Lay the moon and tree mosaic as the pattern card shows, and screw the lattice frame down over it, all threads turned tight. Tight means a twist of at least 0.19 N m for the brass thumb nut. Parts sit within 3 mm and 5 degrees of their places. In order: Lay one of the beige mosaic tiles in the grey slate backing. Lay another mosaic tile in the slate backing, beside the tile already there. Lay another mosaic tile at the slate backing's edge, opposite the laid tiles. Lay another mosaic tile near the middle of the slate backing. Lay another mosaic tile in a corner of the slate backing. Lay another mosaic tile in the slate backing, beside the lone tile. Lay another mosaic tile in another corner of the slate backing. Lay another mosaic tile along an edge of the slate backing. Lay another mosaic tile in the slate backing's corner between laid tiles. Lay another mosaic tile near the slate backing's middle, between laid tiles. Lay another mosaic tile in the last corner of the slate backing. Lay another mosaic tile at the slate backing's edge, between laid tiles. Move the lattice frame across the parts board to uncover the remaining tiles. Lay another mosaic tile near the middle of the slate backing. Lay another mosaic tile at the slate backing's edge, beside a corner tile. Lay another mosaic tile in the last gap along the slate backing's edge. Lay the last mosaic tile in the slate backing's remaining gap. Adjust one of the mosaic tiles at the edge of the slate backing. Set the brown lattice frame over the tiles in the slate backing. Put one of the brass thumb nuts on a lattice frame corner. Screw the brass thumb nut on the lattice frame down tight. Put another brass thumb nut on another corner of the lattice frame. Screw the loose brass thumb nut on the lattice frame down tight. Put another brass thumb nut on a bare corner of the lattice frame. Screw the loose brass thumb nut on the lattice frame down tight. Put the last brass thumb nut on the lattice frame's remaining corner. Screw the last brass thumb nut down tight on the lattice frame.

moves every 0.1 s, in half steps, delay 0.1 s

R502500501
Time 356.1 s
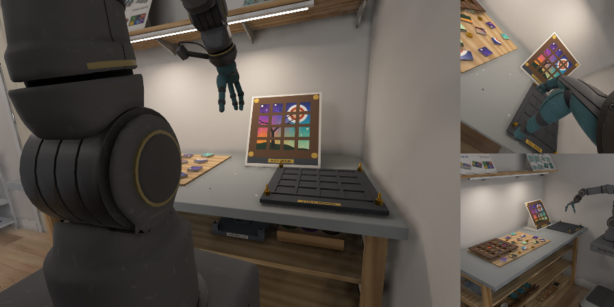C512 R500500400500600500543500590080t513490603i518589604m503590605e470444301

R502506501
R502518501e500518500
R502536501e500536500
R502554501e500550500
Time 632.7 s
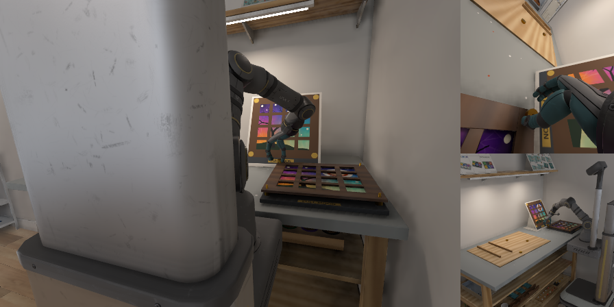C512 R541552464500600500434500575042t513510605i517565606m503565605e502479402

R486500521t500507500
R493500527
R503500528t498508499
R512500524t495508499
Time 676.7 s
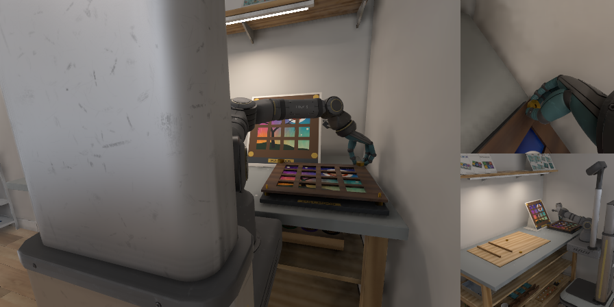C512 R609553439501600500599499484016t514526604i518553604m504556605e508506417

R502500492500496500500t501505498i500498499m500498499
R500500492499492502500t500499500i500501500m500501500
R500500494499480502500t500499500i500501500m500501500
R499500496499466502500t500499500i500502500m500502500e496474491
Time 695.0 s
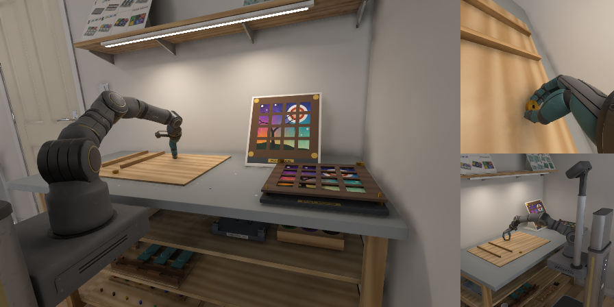C512 R428559536500600500475500597019t513521604i518553605m503554605e403495442

Rt502517495i499491497m500495498
Rt501517495i499489497m500493498
hold
R500486500m501493497
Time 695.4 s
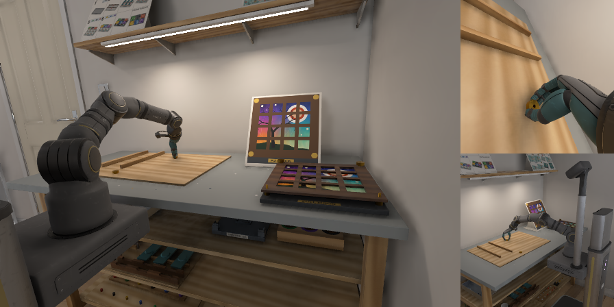C512 R428559536500600500475500597017t513524604i517553606m503554606e403495442

R500464500i500489496
R513440489
R538424473500496500500
R570426448500494500500e523458475
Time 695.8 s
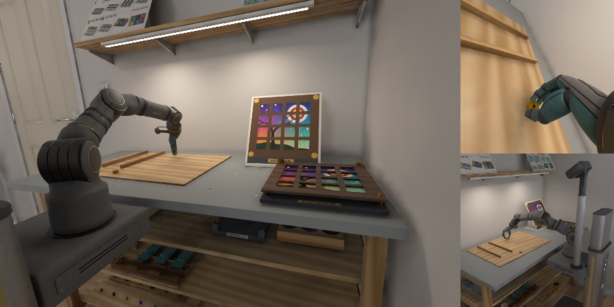C512 R430551534500600500475500597017t513523604i518552605m504554605e404492440

R599440425500490500500e533456471
R616460409499490502500
R621480398499488502500
R620492393499488502500
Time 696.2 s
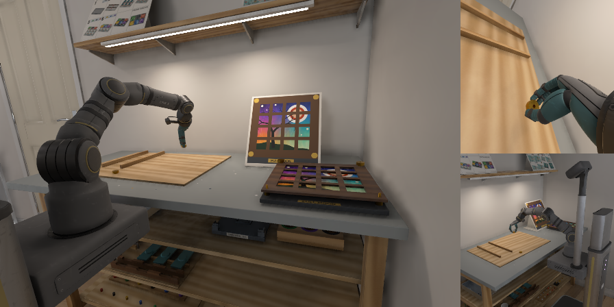C512 R448542519500600501469499595017t513523604i518552605m504554605e411484435

R617500388500488500500
R614500386498490499500e548484474
R610500383498490499500e547490478
R604500381498490499500e547494478
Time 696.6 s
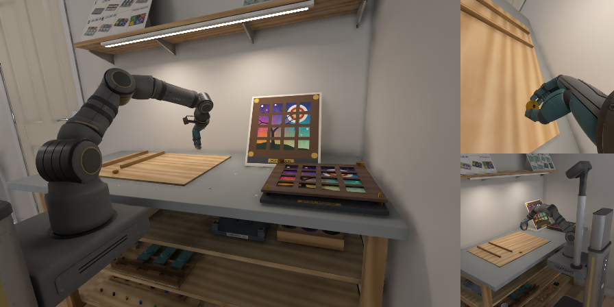C512 R468542499500600500463500593017t513523604i518552605m504554605e420480430

R603500379500490500500e552496475
R600500376500492500500e555500473
R596500373500492500500e557504474
R591500369498492499500e557508474
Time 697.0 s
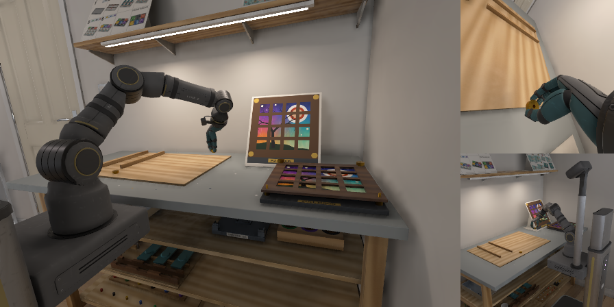C512 R486542477500600501458499591017t513523604i518552605m504554605e429480425

R588500366498492501500
R584500365498492501500
R580500364
R577500361500494500500
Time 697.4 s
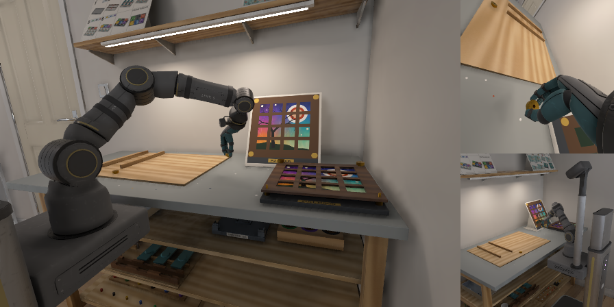C512 R500542453500600500454499589017t513523604i518552605m504554605e440482419

R573500358500494500500
R569500357500492500500
R564500356498494499500e563534449
R560500355498494499500e563540442
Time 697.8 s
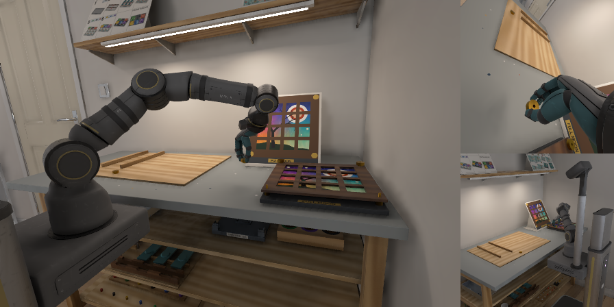C512 R513542428500600501450499587017t513523604i518552605m504554605e451487410

R554500353498494499500e561538425
R546500365e554534415
R536500388500496500500e541530418
R524500426
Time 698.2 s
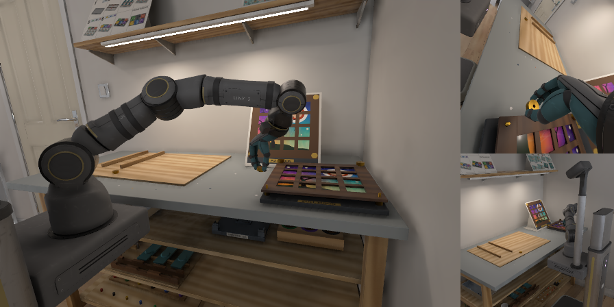C512 R521543404500600500448500585017t513523604i518552605m504554605e461493396

R512500462
hold
hold
hold
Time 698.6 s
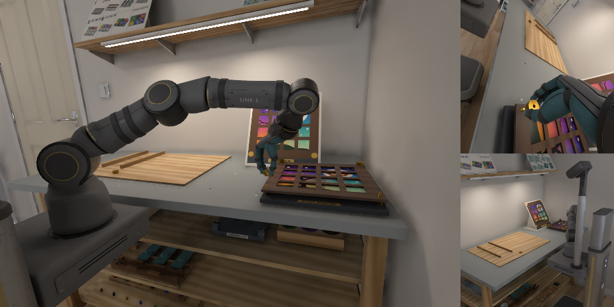C512 R523543399500600500447500585017t513523604i518552605m504554605e463495392

hold
hold
R499498504
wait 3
R497518505
R495534509
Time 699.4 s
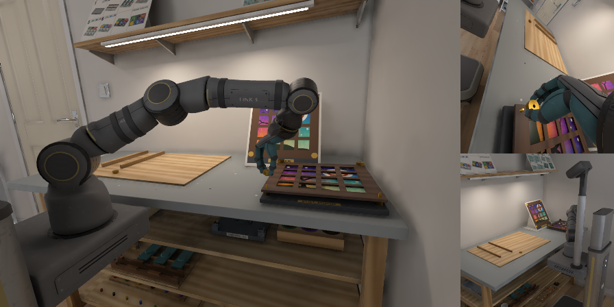C512 R522543399500600500447500585017t513523604i518552605m504554605e462495393

R495540509
R499532504
R499522502
R499516502
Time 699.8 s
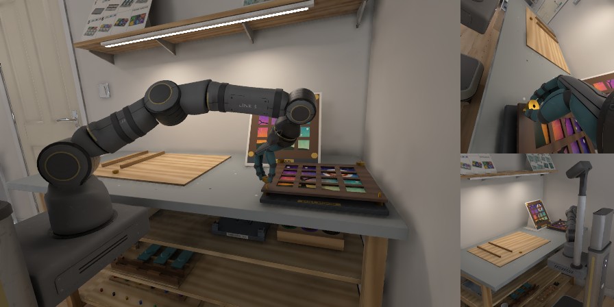C512 R522549400500600500447499585017t513523604i518552605m504554605e463496394

R499512502
R499512502500508500500
R499508502500546500500
R501502502500588500500
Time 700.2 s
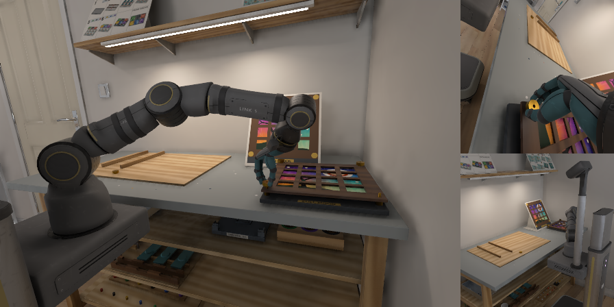C512 R522552400499600500449499586017t513523604i518552605m504553605e462494395

R501500502500620500500e434416530
R503500503500632500500
R503502503500634500500
R504502501500628500500
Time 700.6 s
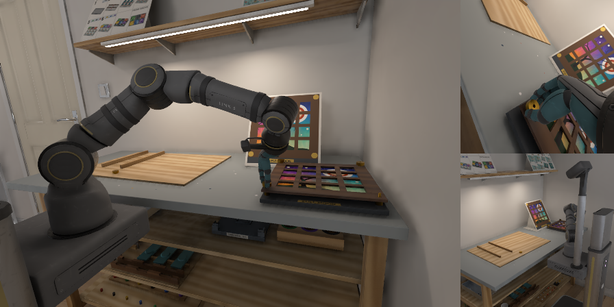C512 R522552401500600500517500598017t513523604i519552605m504553605e449480401

R502502501500590500500
hold
hold
hold
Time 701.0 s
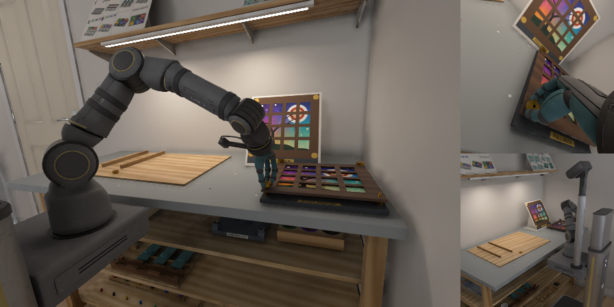C512 R522552401500600501562499578017t513523604i519552605m504553605e441474403

hold
Rt501509498i499495499m500497499
Rt501500500i500499500m500499500
Rt500499500i500501500m500501500
Rt500499500i500501500m500502500
Rt500498500i500502500m500502500
Rt500498500i500503500m500503500
Rt500492500i500511500m500508500
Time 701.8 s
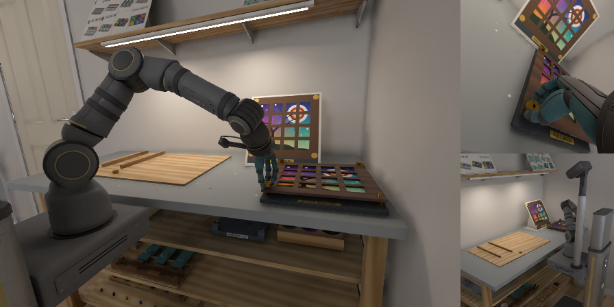C512 R522552401500600501562499578022t513520605i519555606m504556605e441474403

Rt500493500i499511500m500508500
Rt500495500i499507500m500506500
Rm500503500
hold
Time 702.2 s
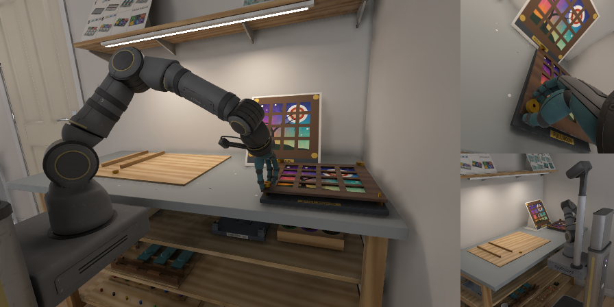C512 R523552401500600501562499578038t513514605i518565606m504564605e441474403

hold
R502498509e499502510
R504496524
R503494534
R503496536
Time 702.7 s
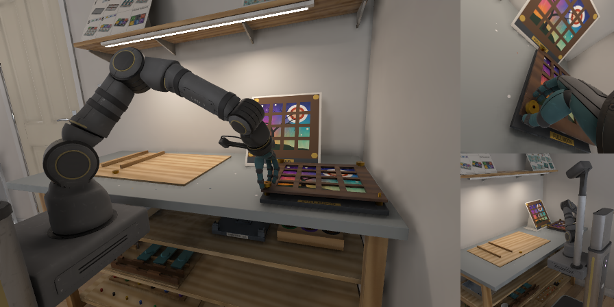C512 R523552403500600501562500578039t512513605i518565606m504565605e441474405

R506498531
R512500526t501504500
R520500520t501506500
R524500511t499508499
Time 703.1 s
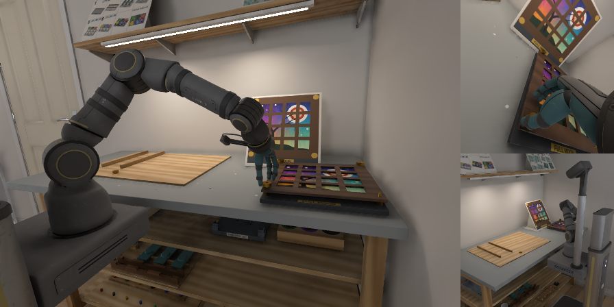C512 R524551408500600500562500578044t514508605i518565606m504565605e441475406

R526500503t497509499
R527500493t495509499
R525500484t492508499
R519500476498500499500
